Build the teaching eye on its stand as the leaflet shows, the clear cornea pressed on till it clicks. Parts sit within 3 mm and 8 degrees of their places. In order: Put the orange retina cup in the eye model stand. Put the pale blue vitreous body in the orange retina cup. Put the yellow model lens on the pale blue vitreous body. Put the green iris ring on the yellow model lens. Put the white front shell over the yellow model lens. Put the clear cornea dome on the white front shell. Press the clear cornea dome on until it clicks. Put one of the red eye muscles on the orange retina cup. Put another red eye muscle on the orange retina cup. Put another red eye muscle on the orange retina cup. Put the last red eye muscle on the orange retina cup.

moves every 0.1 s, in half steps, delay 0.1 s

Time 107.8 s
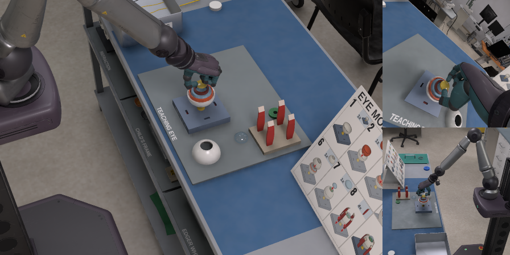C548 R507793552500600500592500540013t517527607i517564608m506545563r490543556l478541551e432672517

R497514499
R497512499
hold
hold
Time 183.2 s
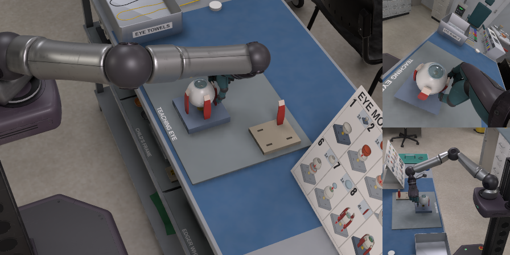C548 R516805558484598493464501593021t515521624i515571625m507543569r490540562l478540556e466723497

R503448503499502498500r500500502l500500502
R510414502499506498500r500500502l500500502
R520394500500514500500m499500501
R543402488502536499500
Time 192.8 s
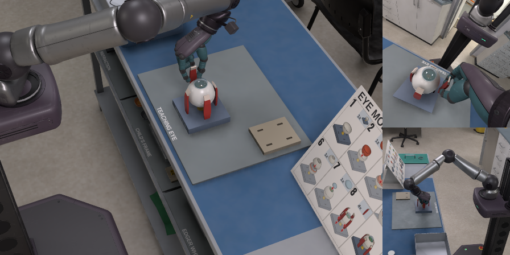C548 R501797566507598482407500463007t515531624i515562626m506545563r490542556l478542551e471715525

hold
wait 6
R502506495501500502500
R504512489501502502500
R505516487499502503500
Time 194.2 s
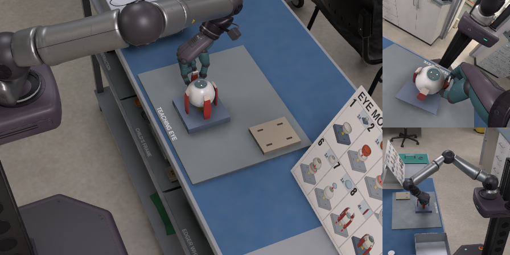C548 R502800564505598482407498464007t515531624i515562626m506545563r490542556l478542551e472717524

hold
R500500500
hold
hold
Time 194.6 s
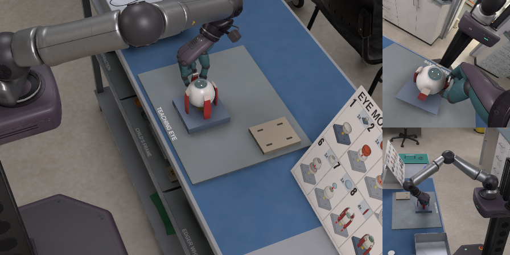C548 R502801563505598482407498464007t515531624i515562626m506545563r490542556l478542551e472717524

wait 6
R497500499501500502500
R496502500
R496504500
R497506499
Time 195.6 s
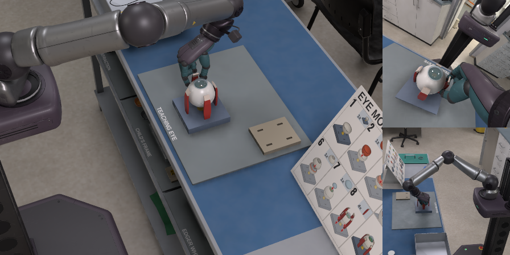C548 R502801563505598482407498464007t515531624i515562626m506545563r490542556l478542551e472718524

R497506499
R497508499
hold
hold
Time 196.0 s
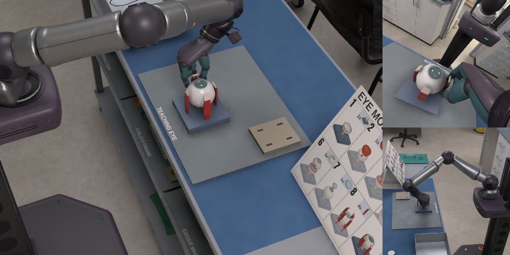C548 R502802564505598482407498464007t515531624i515562626m506545563r490542556l478542551e472718524

R499500498
hold
hold
R498506496503500501500
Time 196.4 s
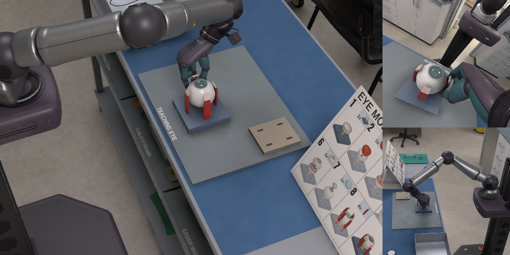C548 R502803563505598482407498464007t515531624i515562626m506545563r490542556l478542551e472719524

R498512496
R498512496503500501500
R499506498503500501500
hold
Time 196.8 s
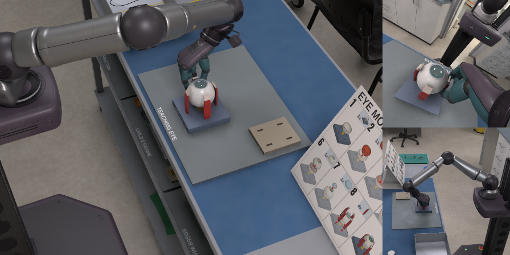C548 R502804563504598483407498464007t515531624i515562626m506545563r490542556l478542551e473719524

hold
hold
R497500499t501507499i501492498
Rt499500500i500499500
Rt500498500i500502500
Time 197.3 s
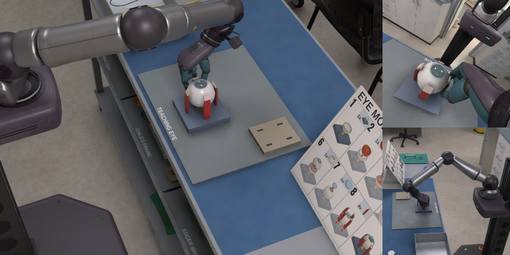C548 R502805563504599484407498464007t515531624i515562626m506545563r490542556l478542551e473720523

Rt500496500i500504500
Rt500492499i500510499m500500502r500499502l500499501
Rt500492500m500499505r500499506l501497503
Rt500496500i500505500m500499504r500499505l501498505
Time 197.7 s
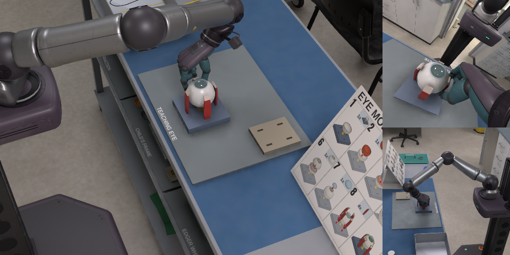C548 R502805563504599484407498464014t515526624i515567626m506545564r490542556l478541551e473720523

Rm500500506
R498486501m500500506r500500502l500500502
R497468503r500500502l500500502
R496438506r500500502
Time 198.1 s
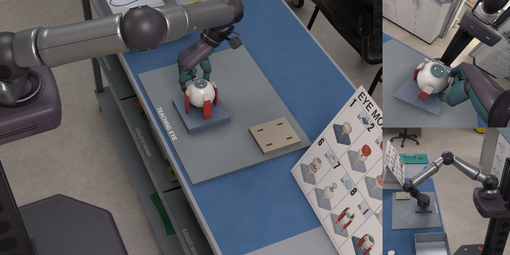C548 R502805563504599484407498464021t515522624i515572626m506544571r490541562l479539556e473720523

R493408510m500500502r500500502e484458498
R490382507m500500501r500500502l500500502e478446495
R485370500r500500502e471438489
R472370491r500500502e464432483
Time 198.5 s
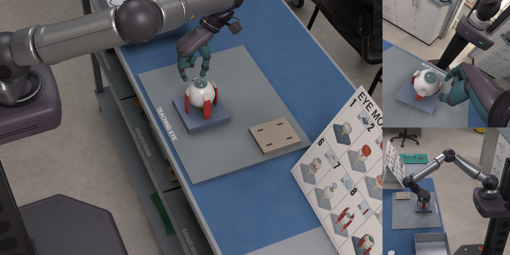C548 R501791565504599484407498464020t515522624i515572626m506543574r490541564l478539558e470713523

R455378483l501500501
R444398477
R443424475
R454452481
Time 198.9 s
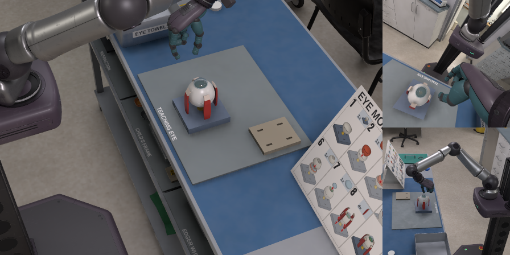C548 R495770563504599484407498464020t515522624i515572626m506543574r490541566l479539559e463700519

R473476488
hold
hold
hold
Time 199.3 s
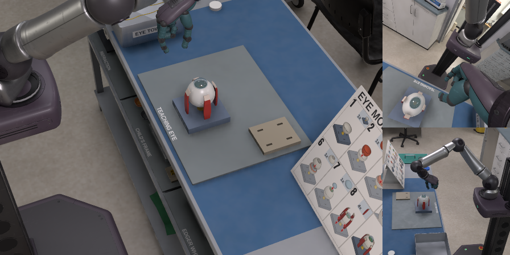C548 R489764560504599484407498464020t515522624i515572626m506543574r490541566l479539559e458695516

hold
hold
hold
hold
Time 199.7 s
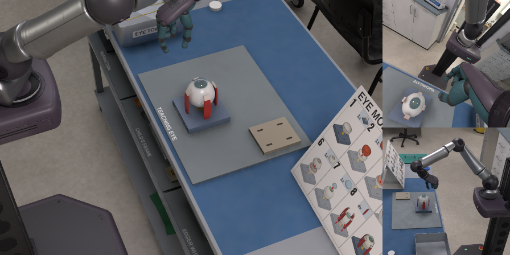C548 R489764560504599484407498464020t515522624i515572626m506543574r490541566l479539559e458695516

hold
hold
hold
hold
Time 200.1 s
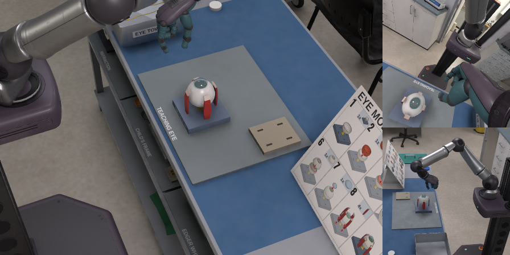C548 R489764560504599484407498464020t515522624i515572626m506543574r490541566l479539559e458695516

done
